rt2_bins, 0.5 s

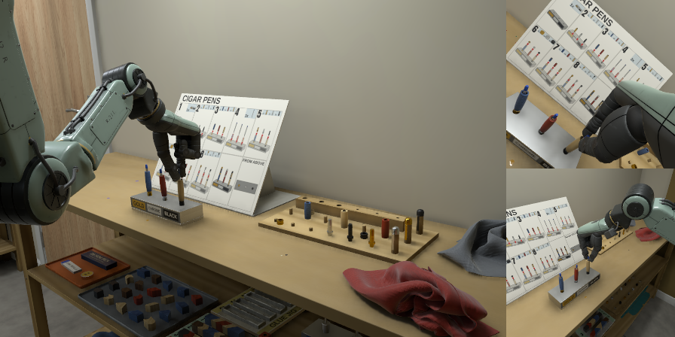R 447 374 122, 8 2 -100, 89 44 8, 0, tips 20 42 150, 23 64 151, 8 53 77, -13 51 68. Camera 134 -702 414, 41 88 -26, 90 -43 -4

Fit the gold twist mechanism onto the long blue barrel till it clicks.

0 128 128 128 128 128 128 234 127 122 127 127 134 127 128 129 135 128 125 137
